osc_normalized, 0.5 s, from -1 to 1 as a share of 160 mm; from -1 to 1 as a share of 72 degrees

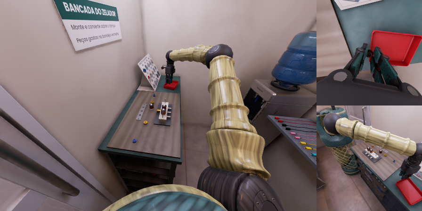R 863 -679 92, 0 1 -100, 34 -94 -1, 18. Head -34 38. Camera 122 -50 544, 65 -44 -62, -56 -83 0

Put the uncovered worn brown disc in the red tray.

[0.213, -0.211, -0.055, 0.001, -0.001, 0.117, 0.75, 0.000, 0.000]
